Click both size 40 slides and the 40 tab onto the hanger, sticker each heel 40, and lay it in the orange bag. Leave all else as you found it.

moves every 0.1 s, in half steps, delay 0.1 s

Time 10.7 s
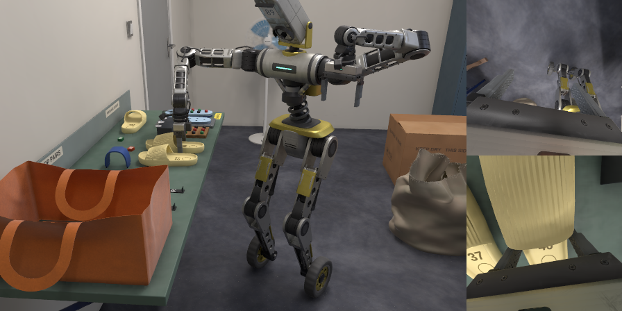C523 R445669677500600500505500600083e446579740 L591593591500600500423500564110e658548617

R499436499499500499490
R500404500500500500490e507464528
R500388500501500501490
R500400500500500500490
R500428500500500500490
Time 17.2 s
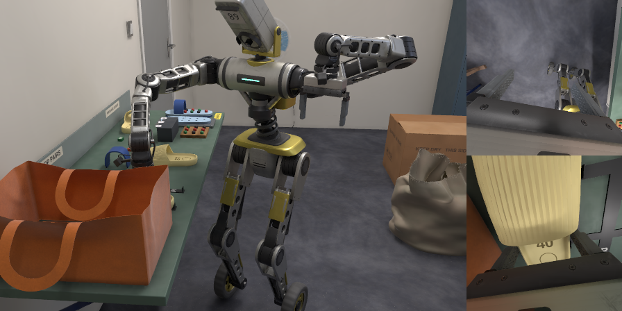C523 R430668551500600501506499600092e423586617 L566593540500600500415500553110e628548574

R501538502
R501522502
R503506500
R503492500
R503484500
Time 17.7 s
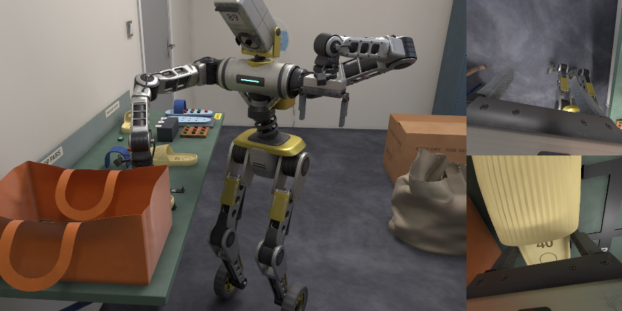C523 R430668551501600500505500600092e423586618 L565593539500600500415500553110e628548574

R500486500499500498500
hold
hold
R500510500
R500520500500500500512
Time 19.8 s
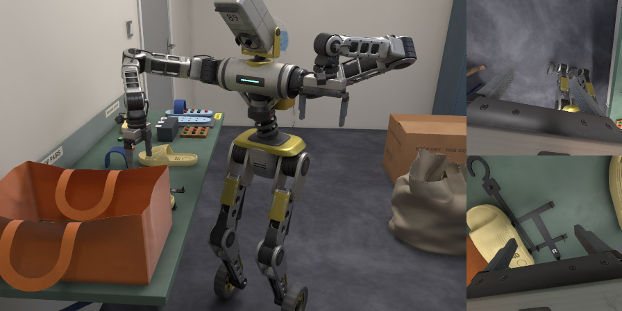C523 R417646594501600499538501593110e404570666 L566593539500600500415500553110e628548574

R465504621502526499500e507536635
R466502621503528500500
R464502622503528500500
R465500621501526502500
R466500621501526502500
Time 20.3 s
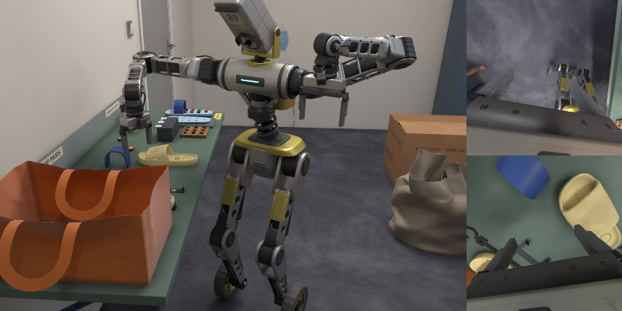C523 R408646627501600499560500580110e411581702 L566593539500600500415500553110e628548574

R464500619503526500500
R463502620503526500500
R464502622503526500500
R464500622502528499500e582538567
R464500622500528500500e581536552
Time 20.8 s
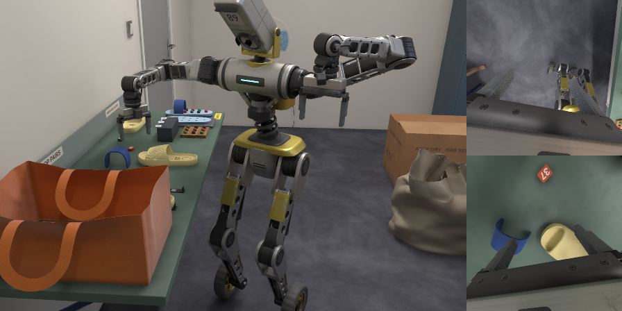C523 R399646659501600499578500563110e432594726 L566593539500600500415500553110e628548574

R463502620501526502500e572524542
R464502622503526500500e562514534
R466500621503526500500e549506524
R464500619501526502500e542504519
R464500619501526502500e533500514
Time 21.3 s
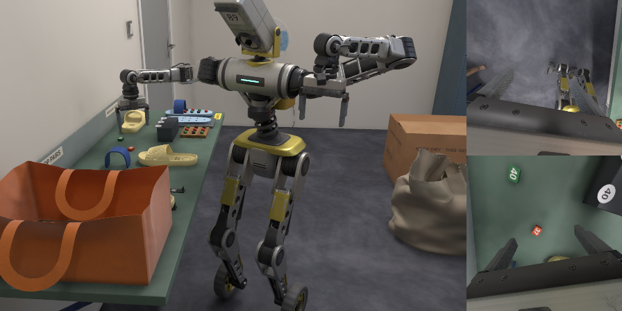C523 R390646692500600499591500541110e449598735 L566593539500600500415500553110e628548574

R466500621503528500500e521498509
R466500621503528500500e509494505
R464500619500526500500e503490503
R463500620501526502500e492488499
R461500619501526502500e479488494
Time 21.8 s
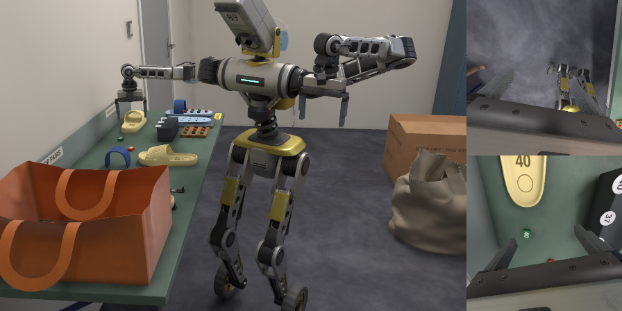C523 R381646725501600499599500517110e451597736 L566593539500600500415500553110e628548574

R464500616501526502500e467490489
R466504609503524500500
R473512586503518500500
R478518555501512502500
R488512526501506502500
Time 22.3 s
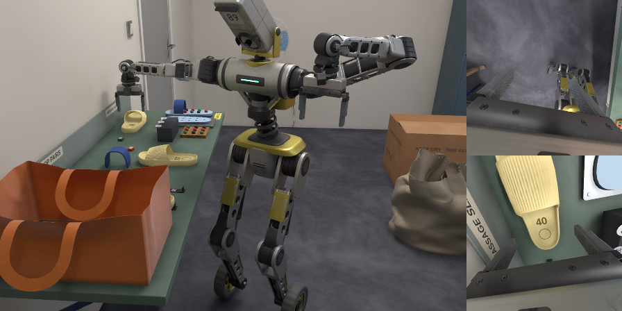C523 R373647751501600499600499497110e443594733 L566593539500600500415500553110e628548574

R494504508
R497500500
hold
R499504498
R500520497
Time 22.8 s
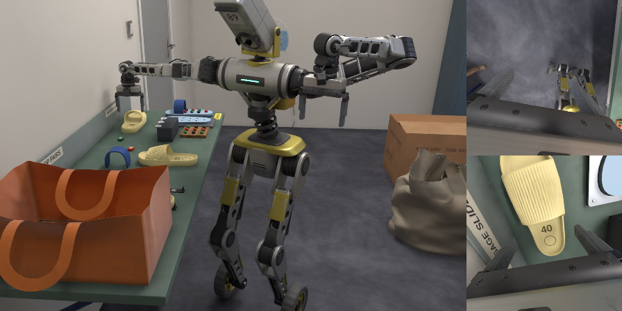C523 R372649754500600500600500495110e440594732 L566593539500600500415500553110e628548574

R502538496
R505550496501502502500
R503552497
R502550499500500500500e498526491
R499546498
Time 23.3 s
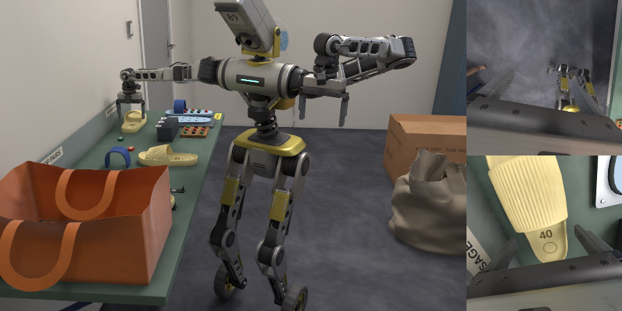C523 R373660753500600501600500494110e441599731 L566593539500600500415500553110e628548574

R499542498
R500534500500500500460
R500520500500500500460
R500506500500500500460
R500504500500500500490
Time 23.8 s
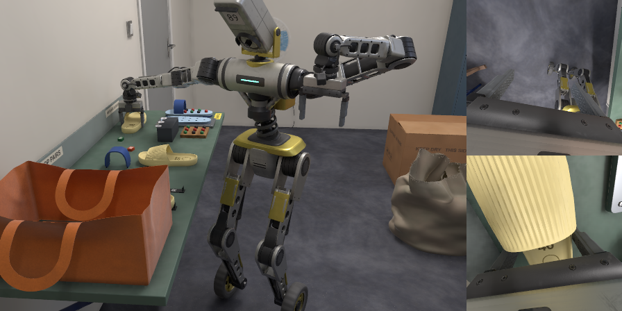C523 R373669753500600500600500494086e439602729 L566593539500600500415500553110e628548574

R500498500500500500490
R500470500500500500460
R500436500500500500490
R500404500500500500490e513466515
R500388500500500500490e509462514
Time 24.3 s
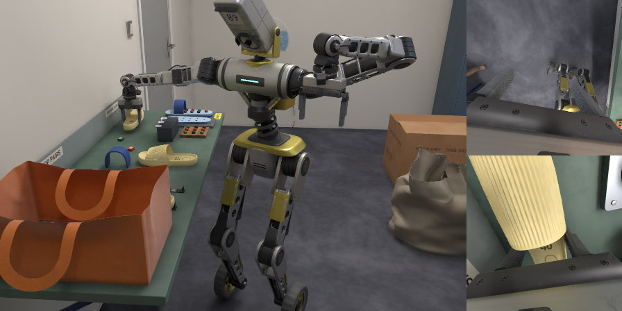C523 R373660753500600500600500494070e441597732 L566593539500600500415500553110e628548574

R500402500500500500490e508464509
R500428497500500500490e502470506
R499462498500500500490e498486501
R500488500500500500490
R500500500500500500490
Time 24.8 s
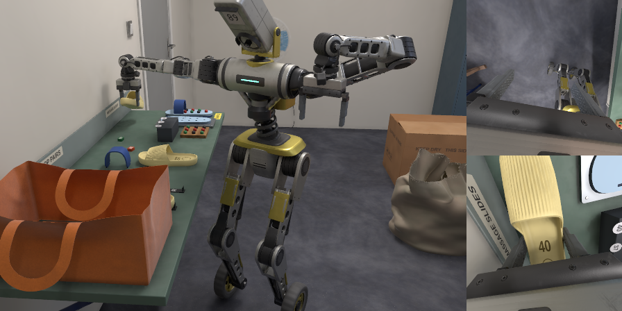C523 R372641753500600500600500494064e442591733 L566593539500600500415500553110e628548574

hold
hold
R500500500500500500490
R500500500502500499490
R500500500502500499490
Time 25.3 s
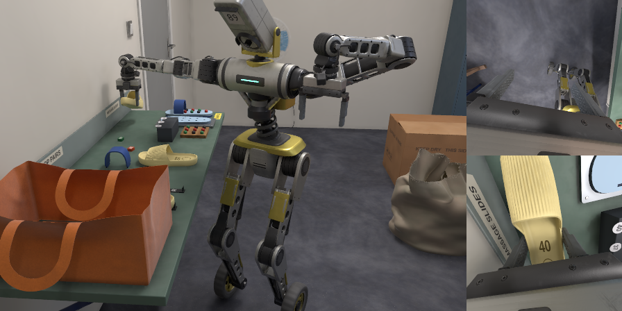C523 R373641753500600500600500494061e442591733 L566593539500600500415500553110e628548574

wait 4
R501498502
hold
hold
hold
R501522507
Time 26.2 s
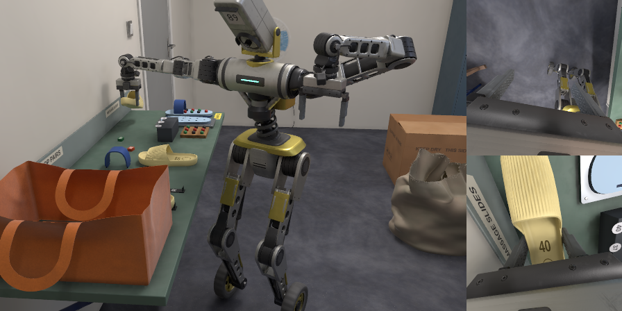C523 R373641753500600501600500494060e442591733 L566593539500600500415500553110e628548574

R502546514
R501564517
R501568517
R499562508
R499554496
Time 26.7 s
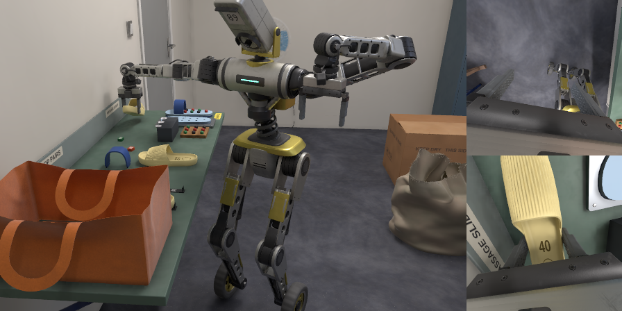C523 R373655757500600500600500494060e440596731 L566593539500600500415500553110e628548574

R499548490e504528492
R499550490
R501546492
R500536494
R500522497
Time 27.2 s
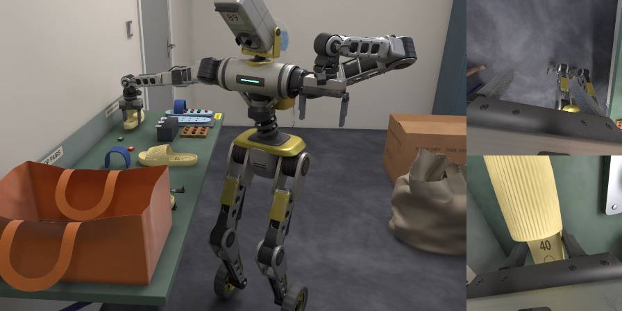C523 R373668754500600502600500494060e440602729 L566593539500600500415500553110e628548574

R500506500
R500480500
R502446499
R500404497e511466517
R502384499
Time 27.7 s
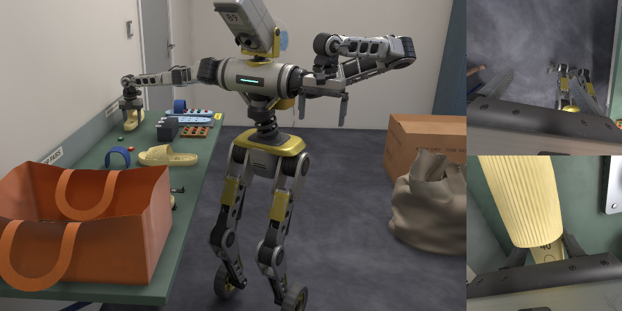C523 R373661754500600500600500494060e441597731 L565593540500600500415500553110e628548574

R500400500
R500428500
R500462500
hold
hold
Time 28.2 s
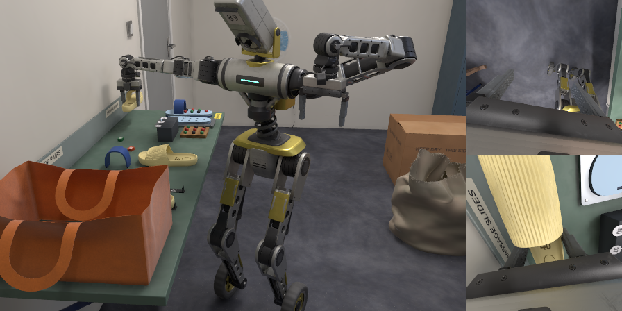C523 R373641754500600501600500494060e442590733 L566593539500600500415500553110e628548574

hold
R508498472500492500500
R519498442500484500500e536518514
R530500412500478500500e548524517
R538502393498474501500e547524515
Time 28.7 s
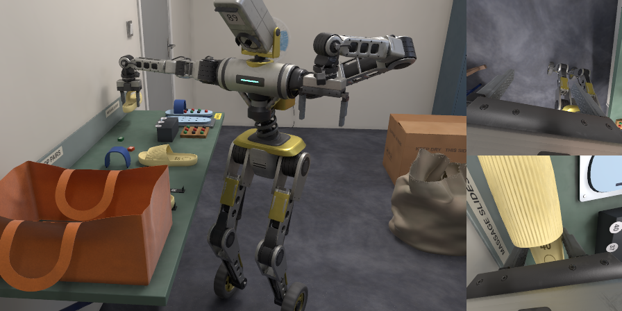C523 R376641746500600501600500501060e448593736 L566593539500600500415500553110e628548574

R541502381498470501500
R543500380499470498500e525492511
R542500379499470498500e512480508
R542500379499470498500e501494502
R542500379499470498500e493502498
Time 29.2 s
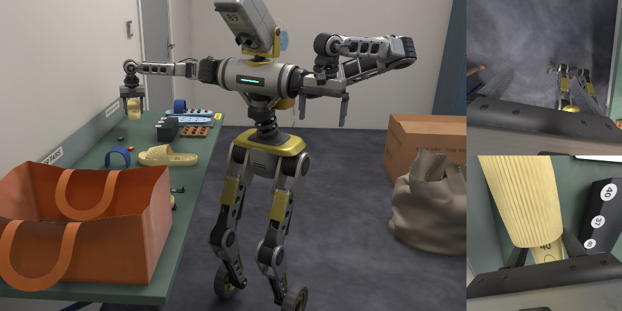C523 R386642714499600501596501529060e455593738 L566593539500600500415500553110e628548574

R540500380499470498500e478500492
R540502380499470498500e466500487
R542502379499470498500e457500484
R542500379497470500500e445492475
R540500380498470501500e436488470
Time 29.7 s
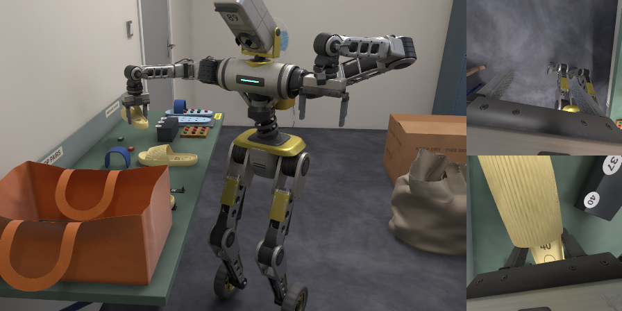C523 R398642682500600500584500554060e445593734 L566593539500600500415500553110e628548574

R540500380500470500500e423486458
R540500380499470498500e414482442
R540500380499470498500e411474431
R540500380498470501500e410468418
R540500380498470501500e413464403
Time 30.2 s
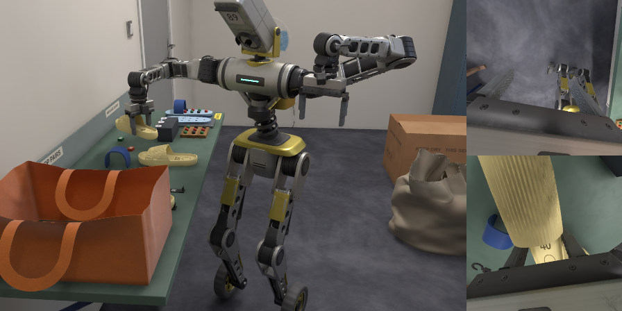C523 R409643650500600500566500575060e422587718 L566593539500600500415500553110e628548574

R540500380499470498500e420462390
R540500380499470498500
R539500378498470501500
R539500378498470501500
R539500378497470500500
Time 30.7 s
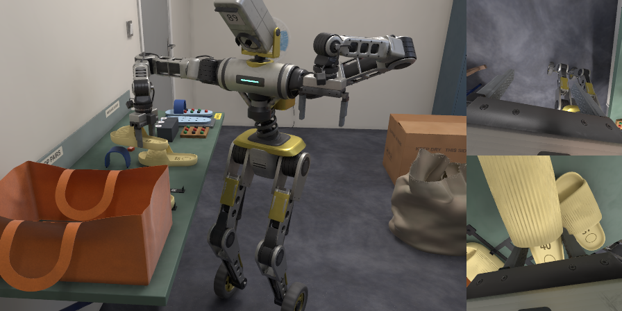C523 R420643617500600499542500591060e405577684 L565593539500600500415500553110e628548574

R539500378497470500500
R539506381497472500500
R535530392498474501500e510500379
R528554409498478501500e518512394
R515564443497486500500
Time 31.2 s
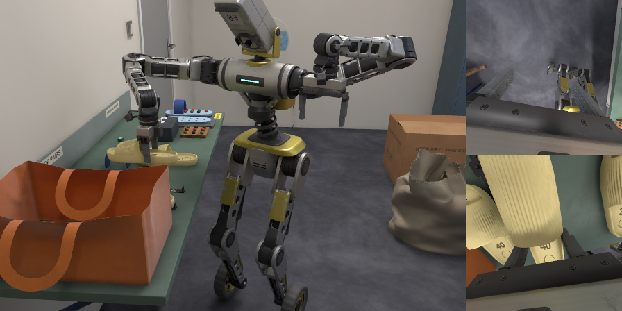C523 R430648587501600499517501599060e405575650 L566593539500600500415500553110e628548574

R505558478
R498534494
R497510500500500500490
R497500500501500502490
R498498501500500503490
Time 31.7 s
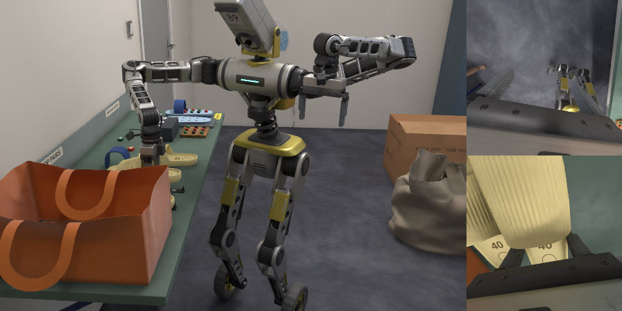C523 R432658582501600498513501599076e406579646 L566593539500600500415500553110e628548574

R500498500498500501490
R500500500500500500490
R500500500500500500490
R500500500500500500490
R498498501500500500490
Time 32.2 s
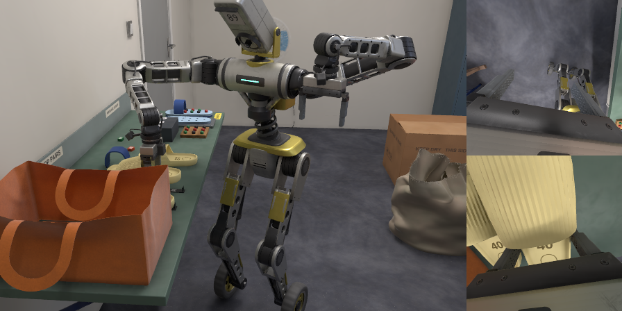C523 R432658582501600498513502599090e406579646 L566593539500600500415500553110e628548574

R500498500500500500490
R500502500500500500490
R503518500500498497490
R504534502500494497500
R504536502500496497500
